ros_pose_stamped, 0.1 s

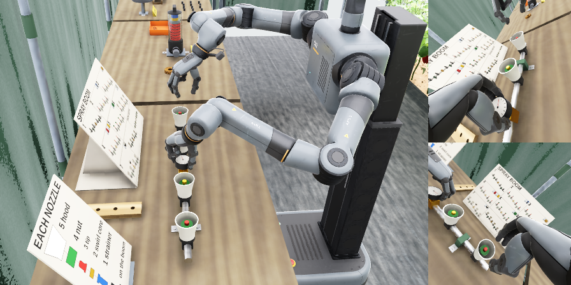R 588 -31 1038, 0 -1 -100, 97 24 0, 40, tips 17 19 123, 26 75 125, 6 75 124, -13 40 66. L 607 249 946, -1 0 -100, -67 74 1, 41, tips 16 -16 124, 26 -74 125, 6 -75 125, -14 -42 56. Base. Camera 622 1250 1716, -9 -81 -57, -100 9 2
right_pose: {position: {x: 0.5884, y: -0.0313, z: 1.0379}, orientation: {x: 0.617, y: 0.787, z: -0.002, w: 0.003}}
right_gripper: {position: 0.0399}
right_thumb: {thumb_x: 0.0171, thumb_y: 0.0188, thumb_z: 0.1232}
right_index: {index_x: 0.0261, index_y: 0.0753, index_z: 0.1247}
right_middle: {middle_x: 0.0056, middle_y: 0.0753, middle_z: 0.1244}
right_ring: {ring_x: -0.0131, ring_y: 0.0403, ring_z: 0.0664}
left_pose: {position: {x: 0.6070, y: 0.2492, z: 0.9464}, orientation: {x: 0.361, y: -0.933, z: -0.003, w: 0.002}}
left_gripper: {position: 0.0412}
left_thumb: {thumb_x: 0.0164, thumb_y: -0.0165, thumb_z: 0.1236}
left_index: {index_x: 0.0259, index_y: -0.0735, index_z: 0.1247}
left_middle: {middle_x: 0.0056, middle_y: -0.0748, middle_z: 0.1245}
left_ring: {ring_x: -0.0135, ring_y: -0.0424, ring_z: 0.0565}
base: {forward: 0.0000, left: 0.0000, turn_left: 0.000}

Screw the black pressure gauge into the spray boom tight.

right_pose: {position: {x: 0.5880, y: -0.0312, z: 1.0381}, orientation: {x: 0.617, y: 0.787, z: -0.002, w: 0.003}}
right_gripper: {position: 0.0402}
right_thumb: {thumb_x: 0.0172, thumb_y: 0.0188, thumb_z: 0.1232}
right_index: {index_x: 0.0260, index_y: 0.0755, index_z: 0.1248}
right_middle: {middle_x: 0.0056, middle_y: 0.0753, middle_z: 0.1249}
right_ring: {ring_x: -0.0131, ring_y: 0.0403, ring_z: 0.0667}
left_pose: {position: {x: 0.6063, y: 0.2496, z: 0.9462}, orientation: {x: 0.311, y: -0.950, z: -0.003, w: 0.002}}
left_gripper: {position: 0.0262}
left_thumb: {thumb_x: 0.0180, thumb_y: -0.0406, thumb_z: 0.1186}
left_index: {index_x: 0.0250, index_y: -0.0600, index_z: 0.1219}
left_middle: {middle_x: 0.0056, middle_y: -0.0620, middle_z: 0.1207}
left_ring: {ring_x: -0.0134, ring_y: -0.0424, ring_z: 0.0564}
